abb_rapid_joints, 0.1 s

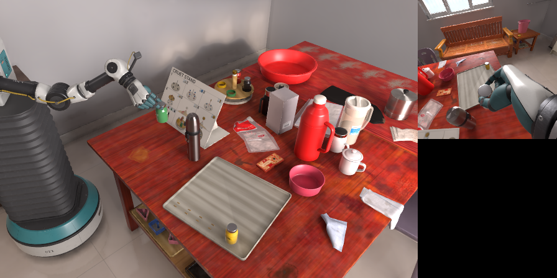R joints 66 5 54 -31 -73 95, 749 -374 387, 69 5 -72, 7 -100 0, 19, tips 17 23 124, 16 69 125, 7 45 63, -10 43 56, -22 41 51. Torso joints 341. Base. Camera 748 -1498 1124, 14 76 -64, 98 -18 0
MoveAbsJ [66.4,4.8,53.9,-30.9,-73.4,94.6], vmax, fine, tool0;
g_MoveTo 19.1;
Set_thumb [16.7,23.0,124.3];
Set_index [15.7,69.4,125.4];
Set_middle [6.7,44.8,63.0];
Set_ring [-9.9,43.1,56.2];
Set_little [-21.7,41.4,50.8];
Set_torso [341.1];
Set_base [0.0,0.0,0.0];

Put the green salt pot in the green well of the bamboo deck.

MoveAbsJ [66.5,4.7,53.7,-31.1,-73.3,94.6], vmax, fine, tool0;
g_MoveTo 3.6;
Set_thumb [18.7,43.0,119.2];
Set_index [18.0,50.1,120.1];
Set_middle [6.7,44.8,62.9];
Set_ring [-10.2,42.6,55.8];
Set_little [-21.3,41.4,50.7];
Set_base [2.9,2.9,0.0];
